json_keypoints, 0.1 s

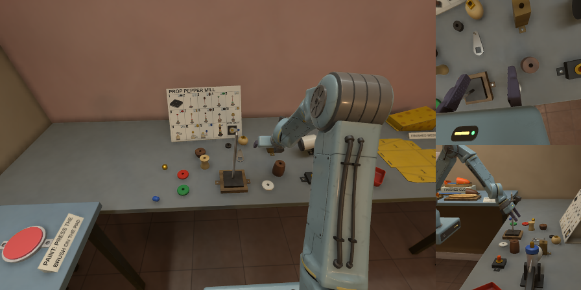R 654 -86 174, 58 -4 -81, -5 -100 1, 72. Camera 24 181 738, 75 -3 -66, -5 -100 0
{"arm": {"points": [583.7, -81.1, 271.7, 656.1, -39.9, 173.9, 651.5, -131.4, 174.8]}}

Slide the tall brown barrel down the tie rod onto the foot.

{"arm": {"points": [572.6, -97.3, 250.8, 650.4, -55.7, 157.5, 646.5, -147.2, 158.4]}}
